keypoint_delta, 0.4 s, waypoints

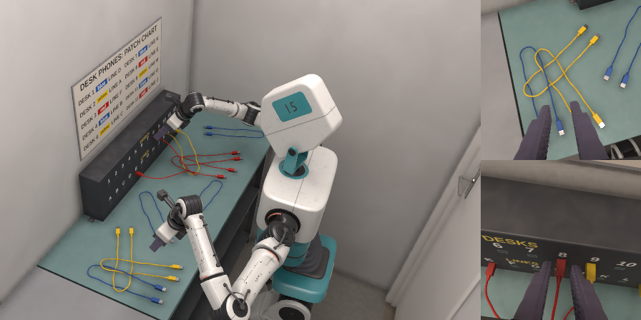R -176 1304 1587, -53 82 21, 37 1 93, 28. L -112 1266 1003, -35 91 20, 50 1 86, 28. Camera 1472, 8 66 75, 99 -12 0

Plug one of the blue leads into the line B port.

R527491455504498446469498453 L501500499
